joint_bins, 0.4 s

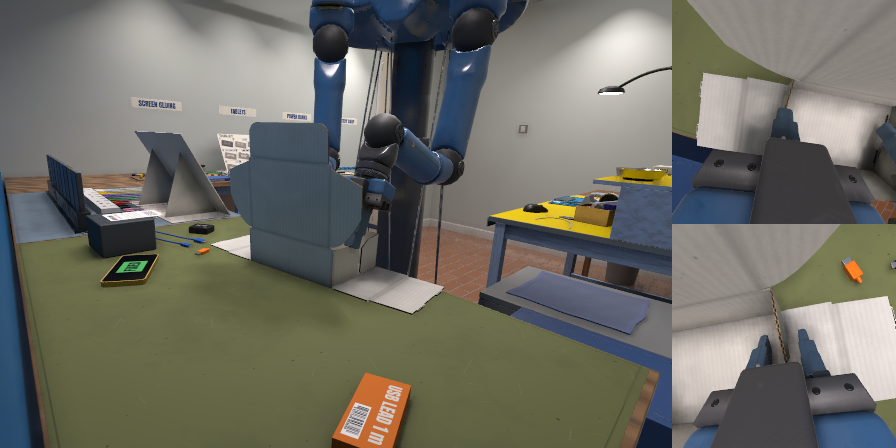R joints -21 -2 101 -18 -69 32, 529 -113 28, 57 -10 -82, -17 -99 0, 40. L joints -12 10 101 -1 -87 3, 565 113 81, 40 -6 -92, -16 -99 0, 0. Torso joints 695. Base. Camera 1169 379 272, -87 -44 -23, -46 89 4

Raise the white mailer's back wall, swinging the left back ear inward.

128 128 127 128 129 128 0 128 129 128 128 127 128 0 128 128 128 128
